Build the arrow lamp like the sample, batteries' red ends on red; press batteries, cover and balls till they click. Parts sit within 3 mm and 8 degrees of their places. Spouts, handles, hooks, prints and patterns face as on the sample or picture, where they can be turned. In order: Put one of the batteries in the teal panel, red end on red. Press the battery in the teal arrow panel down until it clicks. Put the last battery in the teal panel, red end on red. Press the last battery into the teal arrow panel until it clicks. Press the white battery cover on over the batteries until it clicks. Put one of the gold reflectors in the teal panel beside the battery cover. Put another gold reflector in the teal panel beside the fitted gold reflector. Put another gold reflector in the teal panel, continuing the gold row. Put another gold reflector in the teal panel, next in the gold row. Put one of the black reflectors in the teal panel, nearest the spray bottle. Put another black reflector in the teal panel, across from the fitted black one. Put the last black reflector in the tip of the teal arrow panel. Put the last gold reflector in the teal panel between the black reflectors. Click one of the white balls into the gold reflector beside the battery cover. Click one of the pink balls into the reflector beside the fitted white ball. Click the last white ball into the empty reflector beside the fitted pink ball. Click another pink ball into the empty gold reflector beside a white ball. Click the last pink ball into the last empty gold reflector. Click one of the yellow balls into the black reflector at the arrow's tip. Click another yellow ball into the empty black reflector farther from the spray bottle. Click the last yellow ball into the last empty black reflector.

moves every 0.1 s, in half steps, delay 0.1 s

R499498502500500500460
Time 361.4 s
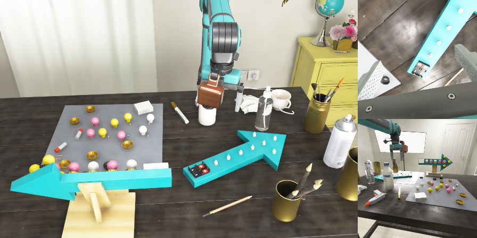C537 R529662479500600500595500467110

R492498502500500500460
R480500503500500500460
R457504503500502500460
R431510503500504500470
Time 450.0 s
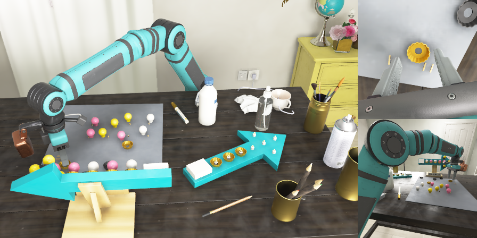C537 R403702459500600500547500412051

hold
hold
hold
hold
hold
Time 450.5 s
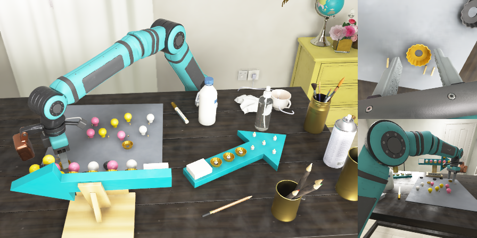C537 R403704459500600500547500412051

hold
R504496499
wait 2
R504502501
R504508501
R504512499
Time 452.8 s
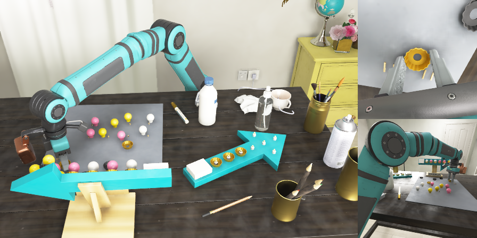C537 R403705459500600500547500412038

R511422501
R541414506
R577416509
R615434514
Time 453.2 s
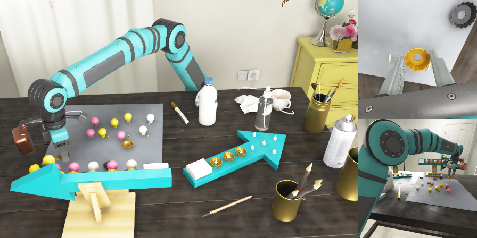C537 R407694459500600500547500412038

R636452516
R647470518500498500500
R651480519
R653484518
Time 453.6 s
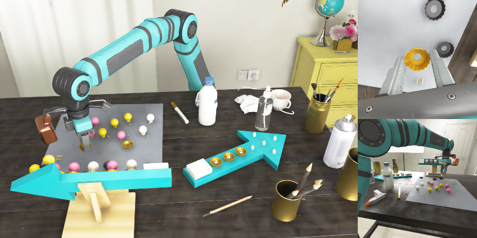C537 R428688462500600500547500412038

R653486518
R653486518500498498500
R653486518
R653488518
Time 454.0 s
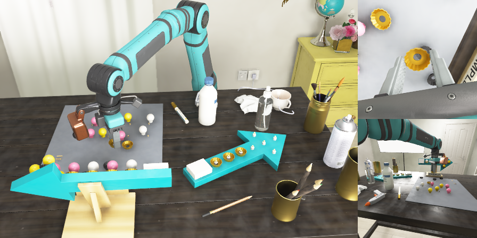C537 R452686464500600500548500412038

R653488518500498500500
R653490518500496500500
R653490518
R653490518
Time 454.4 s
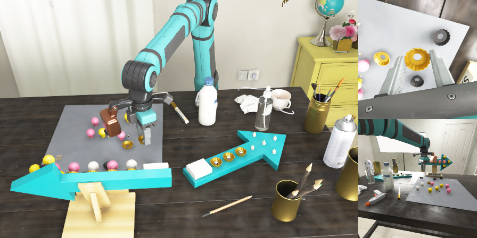C537 R475685466499600500549500413038

R653490518500498498500
R653492518
R653492518500498498500
R651494519
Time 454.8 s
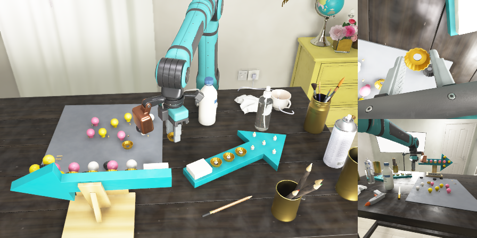C537 R499684469500600500550500413038

R651492519500498500500
R651494519
R651494519500498498500
R651496519500498498500
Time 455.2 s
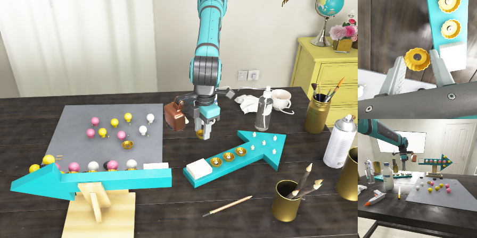C537 R522683471499600500551500414038

R651498519500496498500
R651500519
R647504518
R632514516500498498500
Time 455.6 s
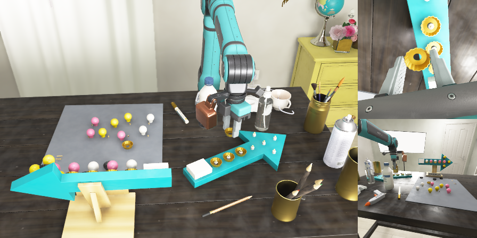C537 R546684474499600500552500415038

R609526513
R575534510
R545534507
R520524505
